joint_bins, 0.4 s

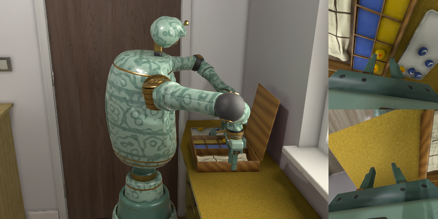R joints 108 50 -124 128 -122 77 -124, 369 -215 137, 0 1 -100, 0 100 1, 46. L joints 94 49 -114 111 -125 79 -133, 427 232 89, 0 0 -100, -7 100 0, 37. Torso joints 324. Base. Camera 55 -1457 808, 3 94 -33, 100 -3 0

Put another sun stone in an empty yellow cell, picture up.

128 128 128 128 128 128 128 106 124 155 131 140 121 131 170 92 128 128 128 128
